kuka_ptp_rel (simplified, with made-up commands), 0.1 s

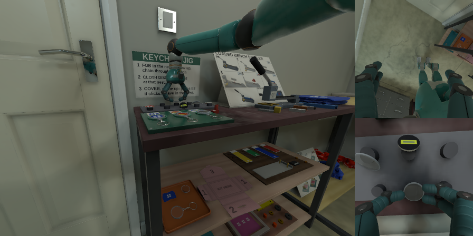R joints 95 80 -65 65 94 -92 -59, 579 -482 26, 0 0 -100, 41 91 0, 31, tips 0 -25 129, 12 23 131, -12 22 130. L joints 158 86 -94 111 -50 105 -29, 374 231 271, 0 0 -100, 0 -100 0, 126, tips 0 75 145, 12 -74 147, -12 -74 147. Torso joints 399. Base. Head -46 15. Camera 163 -67 98, 67 -69 -25, -72 -70 0

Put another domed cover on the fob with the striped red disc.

R: PTP_REL {A1 -0.03, A2 1.96, A3 0.71, A4 4.38, A5 0.72, A6 -0.70, A7 2.69}
R: GRIP(16.0)
